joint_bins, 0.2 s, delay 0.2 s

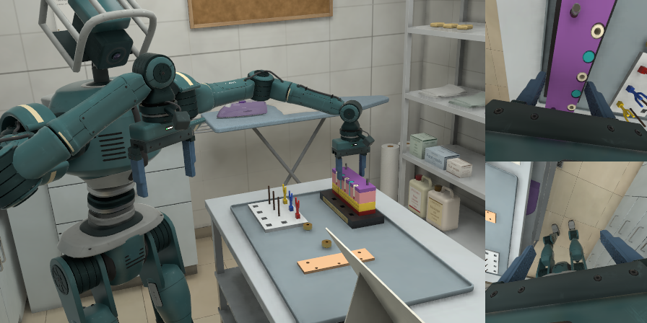R joints 96 34 -65 106 -76 115 -103, 396 -128 1229, 0 0 -100, 0 -100 0, 110. L joints 94 87 -112 68 97 -74 -55, 352 653 973, 0 0 -100, -58 -82 0, 67. Torso joints 492. Base. Camera 1110 -698 1573, -63 70 -33, 75 65 -6

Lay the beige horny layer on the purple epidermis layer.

128 128 128 128 128 128 128 255 132 127 137 151 121 116 188 173 128 128 128 128
